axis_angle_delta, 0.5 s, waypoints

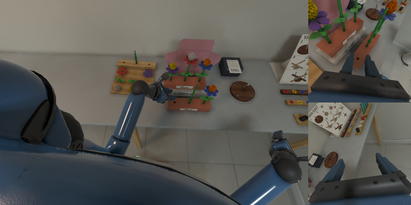R 453 -431 962, 71 -41 -57, -65 -70 -30, 94. L 512 104 946, 54 -50 -68, -68 -73 0, 33. Base. Camera 90 26 1604, 46 19 -87, 39 -92 0

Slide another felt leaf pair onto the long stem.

right position: 0.1 0.0 0.0; rotation: -0.18 0.91 -0.36 0.1
left position: 3.0 19.2 -2.5; rotation: 0.20 0.17 -0.96 11.7
base: 0.0 0.0 0.0
